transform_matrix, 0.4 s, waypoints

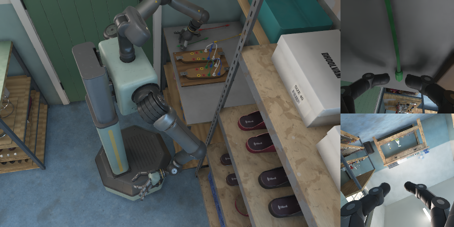R -78 -310 552, -99 9 -7, -11 -95 30, 22, tips 0 -21 145, 23 103 129, 0 19 147, -23 103 129. L 531 384 793, -36 20 -91, -26 -96 -10, 22, tips 0 21 129, 23 -98 132, 0 -19 130, -23 -99 133. Base. Camera -166 -825 2089, 26 47 -84, 91 -42 4
right matrix: 0.038 -0.110 -0.993 -0.078 -0.306 -0.947 0.093 -0.310 -0.951 0.300 -0.070 0.552; gripper: 0.022; thumb: 0.000 -0.021 0.145; index: 0.023 0.103 0.129; middle: 0.000 0.019 0.147; ring: -0.023 0.103 0.129
left matrix: 0.896 -0.260 -0.361 0.531 -0.200 -0.960 0.195 0.384 -0.397 -0.103 -0.912 0.793; gripper: 0.022; thumb: 0.000 0.021 0.129; index: 0.023 -0.098 0.132; middle: 0.000 -0.019 0.130; ring: -0.023 -0.099 0.133
base: 0.000 0.000 0.000

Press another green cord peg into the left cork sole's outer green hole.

right matrix: 0.038 -0.110 -0.993 -0.078 -0.305 -0.948 0.093 -0.310 -0.951 0.300 -0.070 0.552; thumb: 0.000 -0.020 0.145; middle: 0.000 0.019 0.146
left matrix: 0.896 -0.257 -0.363 0.528 -0.200 -0.962 0.187 0.386 -0.397 -0.095 -0.913 0.809; index: 0.023 -0.103 0.129; middle: 0.000 -0.018 0.131; ring: -0.023 -0.101 0.130
base: 0.000 0.000 0.001
